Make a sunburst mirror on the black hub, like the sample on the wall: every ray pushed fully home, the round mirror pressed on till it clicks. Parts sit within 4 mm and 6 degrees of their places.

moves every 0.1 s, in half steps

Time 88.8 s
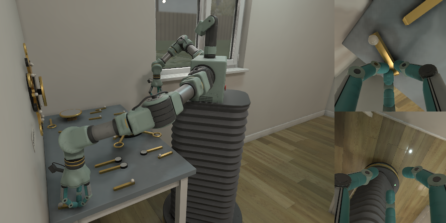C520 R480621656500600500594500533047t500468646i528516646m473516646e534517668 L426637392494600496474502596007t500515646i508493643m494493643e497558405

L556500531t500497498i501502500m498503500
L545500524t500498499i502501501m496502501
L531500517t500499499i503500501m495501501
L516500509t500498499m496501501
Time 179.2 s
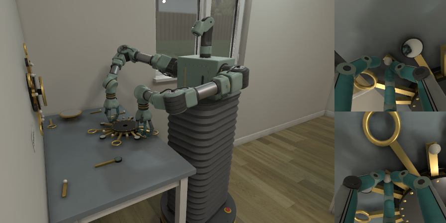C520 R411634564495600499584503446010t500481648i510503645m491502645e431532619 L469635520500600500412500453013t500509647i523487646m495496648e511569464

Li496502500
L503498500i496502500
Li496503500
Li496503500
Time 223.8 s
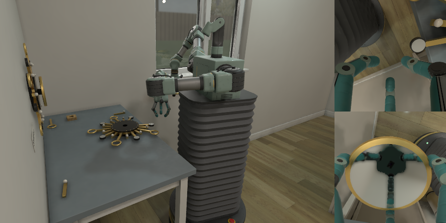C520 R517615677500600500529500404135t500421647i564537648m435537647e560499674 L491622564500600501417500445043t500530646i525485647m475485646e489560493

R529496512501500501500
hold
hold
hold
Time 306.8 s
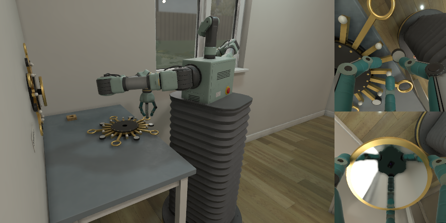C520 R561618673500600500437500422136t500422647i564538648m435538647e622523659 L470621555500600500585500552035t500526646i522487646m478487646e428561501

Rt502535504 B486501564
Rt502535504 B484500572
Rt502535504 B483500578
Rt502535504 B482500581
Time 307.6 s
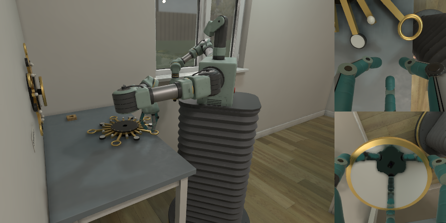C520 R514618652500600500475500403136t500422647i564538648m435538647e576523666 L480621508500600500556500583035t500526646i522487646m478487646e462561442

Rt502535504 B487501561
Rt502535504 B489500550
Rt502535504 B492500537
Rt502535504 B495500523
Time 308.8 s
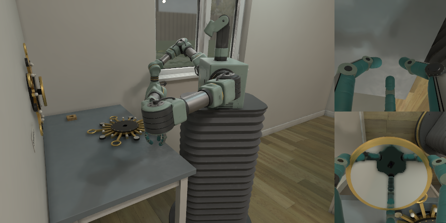C520 R478618620501600501505501400136t500422647i564538648m435538647e532522652 L489622472500600501528499596035t500526646i522487646m478487646e496562404

Rt502535504 B500501502
Rt502535504 B500500501
Rt502535504 B501500504
Rt502535504 B501501506
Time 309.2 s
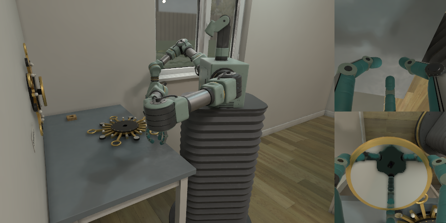C520 R478618621500600500505500400136t500422647i564538648m435538647e531523652 L490621473500600500528500596035t500526646i522487646m478487646e496561403

Rt502535504 B502502508
Rt502535504 B502503509
Rt502535504 B502503511
Rt502535504 B501503512
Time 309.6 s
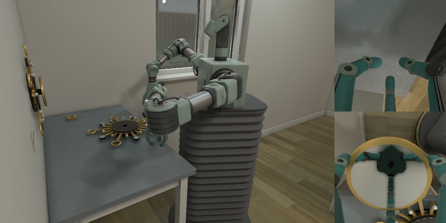C520 R474618617500600500508500400136t500422647i564538648m435538647e526523649 L490621469500600500525500597035t500526646i522487646m478487646e499561400

Rt502535504 B501503513
Rt502535504 B502504514
Rt502535504 B502504516
Rt502535504 B503504517
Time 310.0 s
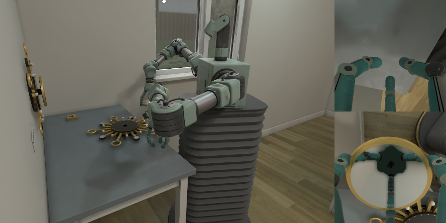C520 R470618611500600500512500401136t500422647i564538648m435538647e521523646 L492621465500600500521500598035t500526646i522487646m478487646e503561396

Rt502535504 B503504517
Rt502535504 B503505517
Rt502535504 B502505518
Rt502535504 B502505519
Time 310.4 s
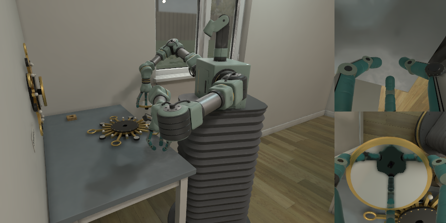C520 R464618604500600500517500401136t500422647i564538648m435538647e513523641 L493621459500600500516500599035t500526646i522487646m478487646e508561391

Rt502535504 B503505519
Rt502535504 B503505519
Rt502535504 B503505519
Rt502535504 B502505519
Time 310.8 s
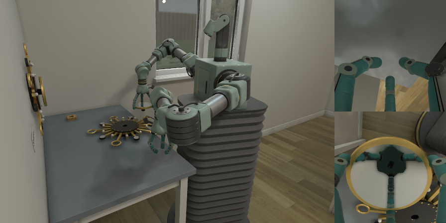C520 R458618596500600500522500403136t500422647i564538648m435538647e506523636 L495621452500600500511500599035t500526646i522487646m478487646e513561385

Rt502535504 B503505519
Rt502535504 B502504518
Rt502535504 B502504518
Rt502535504 B502504517
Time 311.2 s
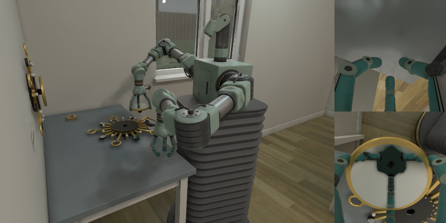C520 R454618588500600500527500404136t500422647i564538648m435538647e499523630 L498621447500600500506500600035t500526646i522487646m478487646e519561381

Rt502535504 B503504516
Rt502535504 B502504514
Rt502535504 B502504513
Rt502535504 B502503512
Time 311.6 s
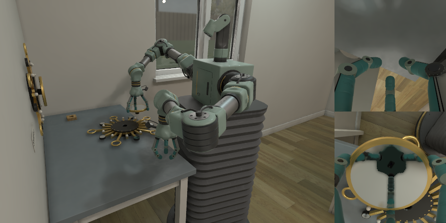C520 R450618582500600500531500405136t500422647i564538648m435538647e493523625 L500621442500600500502500600035t500526646i522487646m478487646e524561377

Rt502535504 B502502511
Rt502535504 B501502510
Rt502535504 B501502508
Rt502535504 B501502506
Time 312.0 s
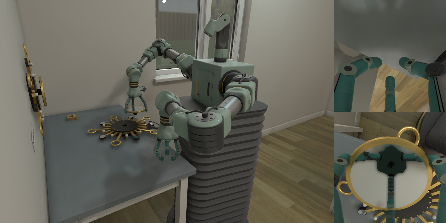C520 R448618578500600500534500406136t500422647i564538648m435538647e490523622 L502621439500600500499500600035t500526646i522487646m478487646e528561375

Rt502534504 B501501505
Rt502534504
Rt502535504
Rt502535504
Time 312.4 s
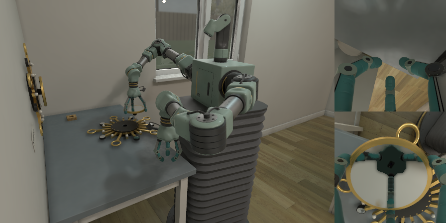C520 R447618577500600500534500406136t500422647i564538648m435538647e488523621 L502621439500600500499500600035t500526646i522487646m478487646e529561374

Rt502535504
Rt502534504
Rt502534504
Rt502535504
Rt502535504
Rt502535504
Rt502534504
Rt502534504
Rt502534504
Rt502535504
Rt502535504
Rt502534504
Rt502534504
Rt502534504
Rt502535504
Rt502535504
Rt502534504
Rt502534504
Rt502534504
Rt502534504
Rt502534504
Rt502534504
Rt502534504
Rt502534504
Rt502534504
Rt502534504
R503496497t502534504
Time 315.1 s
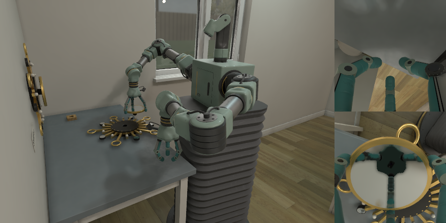C520 R447618577500600500534500406136t500422647i564538648m435538647e488523621 L502621439500600500499500600035t500526646i522487646m478487646e529561374

R499496489t502534504
R493496472t502534504
R482494444t502534504
R473494415t502534504
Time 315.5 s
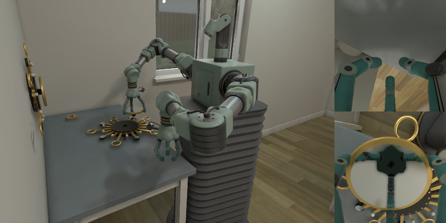C520 R445618572500600500534500406136t500422647i564537648m435538647e485522618 L502621439500600500499500600035t500526646i522487646m478487646e529561374

R463496390t502534504
R461500381t502534504
R463504382t502534504
R468506397t502534504
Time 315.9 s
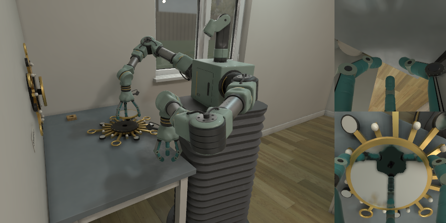C520 R439619553501600501534501406136t500422647i564537648m435538647e472518602 L502621438500600500499500600035t500526646i522487646m478487646e529561374

R478506428t502534504
R487504457t502534504
Rt502534504
R500498494t502534504
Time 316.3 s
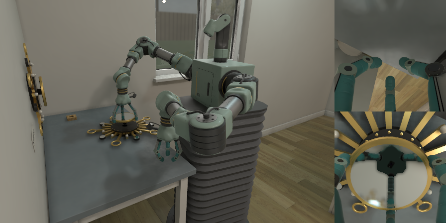C520 R436620545500600500534500406136t500422647i564537648m435538647e466519593 L502621439500600500499500600035t500526646i522487646m478487646e529561374

Rt502534504
Rt502534504
Rt502534504
Rt502534504
Rt502534504
Rt502534504
R503496503t502534504
Rt502534504
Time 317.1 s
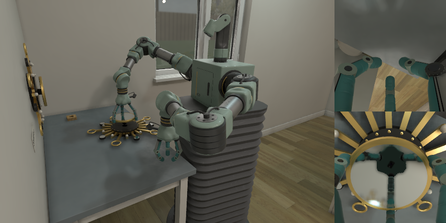C520 R436620545500600500534500406136t500422647i564537648m435538647e466519593 L502621439500600500499500600035t500526646i522487646m478487646e529561374

Rt502534504
Rt502534504
Rt502534504
Rt502534504
Rt502534504
R504500498t502534504
R505506494t502534504
R505514494t502534504
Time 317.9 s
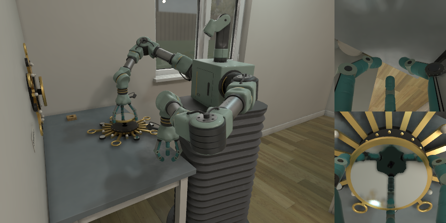C520 R436621545500600500534500406136t500422647i564537648m435538647e466519593 L502621439500600500499500600035t500526646i522487646m478487646e529561374

R504518496t502534504
R503522500t502534504
R503520500t502534504
R503520500t502534504
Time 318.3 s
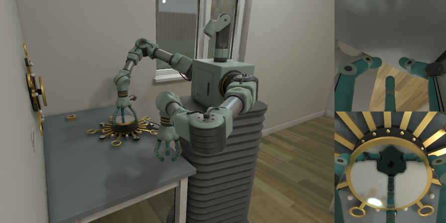C520 R436625545500600500534500406136t500422647i564537648m435538647e465521592 L502621439500600500499500600035t500526646i522487646m478487646e529561374

R503518500t502534504
R503518500t502534504
R503514500t502534504
R503514500t502534504i448472497m551471498
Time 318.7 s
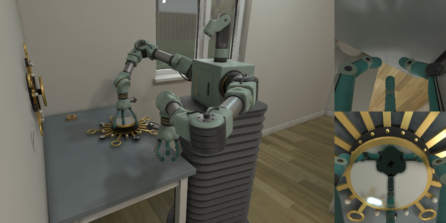C520 R436628544500600500534500406136t500422647i564537648m435538647e464523591 L502621439500600500499500600035t500526646i522487646m478487646e529561374

R501518501t502535504
R501520501t502535504
R503524503t500533504i449470497m552469497
R503524503
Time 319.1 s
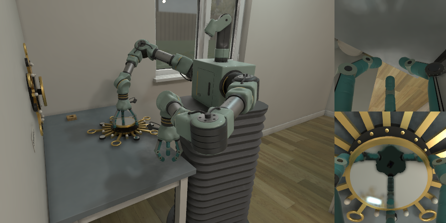C520 R436628544500600501534501406136t500421647i564537648m435538647e463523590 L502621438500600500499500600035t500526646i522487646m478487646e529561374

R502524504
hold
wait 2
R502514507t500521505i468482503m532482503
R503506505t500503501i495497502m505497502
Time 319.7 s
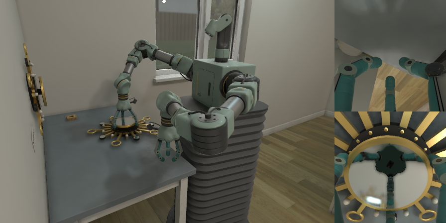C520 R436629544499600500534500406136t500420646i565536648m436537647e463524590 L502621438500600500499500600035t500526646i522487646m478487646e529562374

R503500505t500499500i501500500m499500500
R502494504t500498500i502501500m498501500
R502490504t500497500i502501501m497501501
R503486503t500495498i504502499m495503499
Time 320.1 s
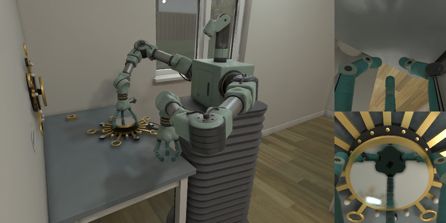C520 R436628544500600500534500406142t500416646i569539647m432539647e463523591 L502621438500600500499500600035t500526646i522487646m478487646e529562374

R504476501t500491496i510506495m489506495
R504466501t500493496i511506494e509490511
R503456508t500496498i507505496
R503450521t500500499
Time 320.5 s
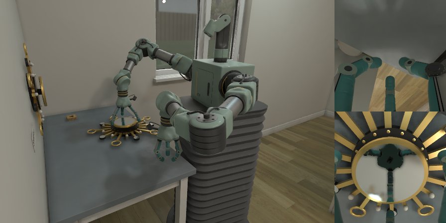C520 R436623545500600500534500406142t500409642i579545642m423545643e465521593 L502621438500600500499500600035t500526646i522487646m478487646e529562374

R501432554
R500414585
R500400609
R501400610
